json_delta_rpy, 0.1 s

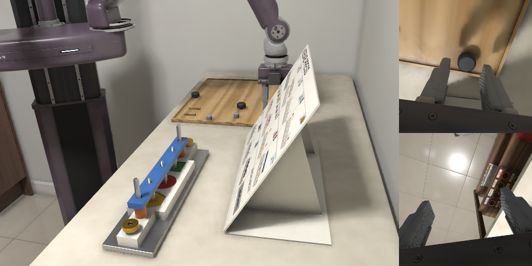R 332 -109 310, 0 0 -100, 0 100 0, 94. L 205 629 62, 0 0 -100, 46 89 0, 43. Base. Camera 1166 206 465, -89 17 -42, 22 97 -6

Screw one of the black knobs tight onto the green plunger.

{"left": {"position": {"x": 0.7, "y": 0.3, "z": -4.5}}}
